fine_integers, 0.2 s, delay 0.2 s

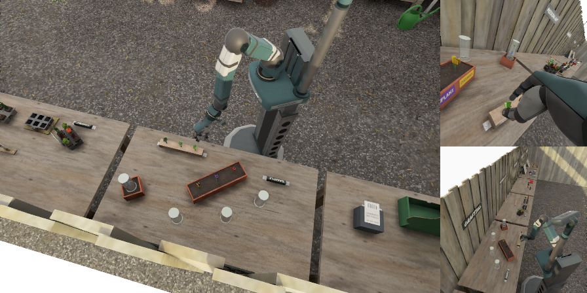R 497 201 149, 8 33 -94, 100 -1 8, 12, tips 15 28 125, 15 65 126, 6 44 74. Base. Camera 614 871 1376, -15 -43 -89, -96 28 2
49712,20107,14879,-20685,-20729,-4402,1155,1525,2788,12463,1545,6510,12559,617,4376,7425,0,0,0

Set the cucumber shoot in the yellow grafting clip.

51151,18556,13369,-21734,-17320,-6667,1161,1521,2851,12463,1532,6476,12534,609,4372,7408,-12,0,1
